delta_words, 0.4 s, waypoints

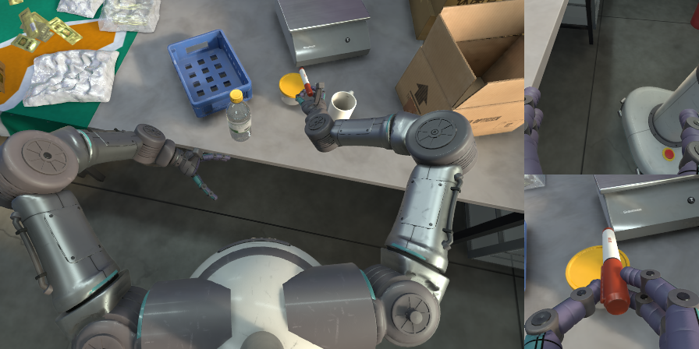R 115 583 478, -7 37 93, 100 1 7, 6, tips 0 -9 95, 8 11 96, -8 7 96. L -98 611 260, 80 58 -17, -22 1 -98, 83, tips 0 50 96, 8 -49 97, -8 -49 97. Camera 696, 0 92 40, 100 0 0

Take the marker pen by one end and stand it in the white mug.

R right 41 up 56 near 30 tipnear 26 cw 4 tipright 1 close 6t500511494i500488495m500492497
